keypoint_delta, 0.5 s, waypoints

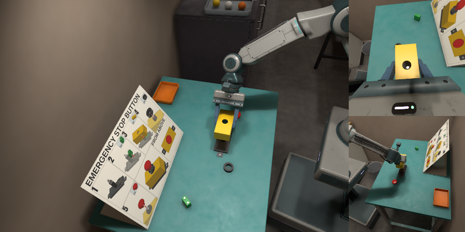R 109 766 585, -20 77 -61, -95 -1 31, 58. Base. Camera 893, -9 77 64, 99 11 0

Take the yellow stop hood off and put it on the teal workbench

R564509480491499502510499496 B500500500
